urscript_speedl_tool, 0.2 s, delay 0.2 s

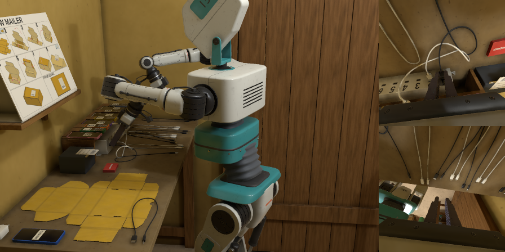R -84 546 1954, 48 88 -6, 12 0 99, 21. L -356 655 1806, -54 84 7, -13 -1 -99, 15. Base. Camera 703, 0 31 95, 100 2 0

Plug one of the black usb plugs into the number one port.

speedl(in_tool([0.000, 0.000, 0.000, 0.00, 0.00, 0.00]), a=5) # right
rq_move(214) # right
speedl(in_tool([0.000, 0.000, 0.000, 0.00, 0.00, 0.00]), a=5) # left
rq_move(255) # left
set_base([0.000, 0.000, 0.00])
